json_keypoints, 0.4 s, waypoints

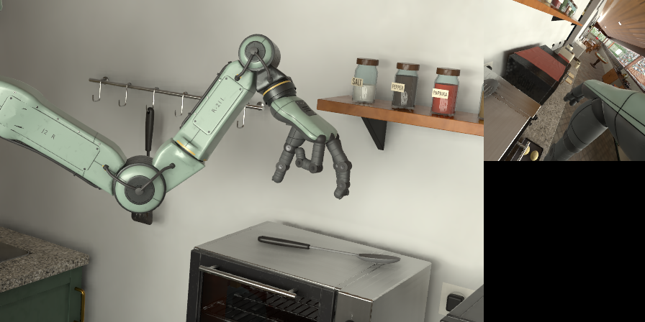R 648 367 216, 0 0 -100, 100 0 0, 115, tips 19 -13 147, 30 125 149, 8 126 150, -14 48 81. Camera 1344 -975 551, -53 83 -20, 83 55 8
{"arm": {"points": [647.6, 366.9, 336.0, 580.3, 366.8, 215.8, 715.5, 366.9, 216.2], "thumb": [19.4, -13.0, 147.5], "index": [30.4, 125.0, 149.2], "middle": [7.9, 125.7, 149.9], "ring": [-13.7, 48.3, 80.8]}}

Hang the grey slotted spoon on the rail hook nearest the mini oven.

{"arm": {"points": [644.2, 379.3, 328.1, 582.3, 373.9, 208.2, 705.8, 384.8, 208.1], "thumb": [19.4, -4.3, 148.6], "index": [30.3, 113.8, 149.9], "middle": [7.9, 116.9, 149.9], "ring": [-13.8, 48.2, 80.0]}}
